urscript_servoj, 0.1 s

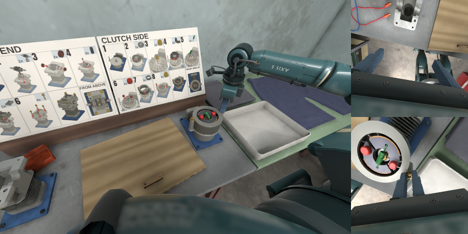R joints 87 72 -87 106 -91 90 169, 426 -369 944, 0 1 -100, 70 -72 0, 12. L joints 130 78 -94 123 -63 114 -129, 299 330 1127, 0 0 -100, 0 -100 0, 110. Torso joints 379. Base. Camera 105 -30 1310, 66 -27 -70, -37 -93 0
servoj([1.5157, 1.2600, -1.5126, 1.8417, -1.5813, 1.5758, 2.9509]) # right
rq_move(227) # right
servoj([2.2649, 1.3675, -1.6414, 2.1554, -1.0911, 1.9865, -2.2536]) # left
rq_move(0) # left
set_torso([0.379])
set_base([0.000, 0.000, 0.0000])

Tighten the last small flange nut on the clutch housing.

servoj([1.5138, 1.2621, -1.5133, 1.8412, -1.5819, 1.5743, 2.9471]) # right
rq_move(255) # right
servoj([2.2650, 1.3666, -1.6412, 2.1556, -1.0904, 1.9864, -2.2524]) # left
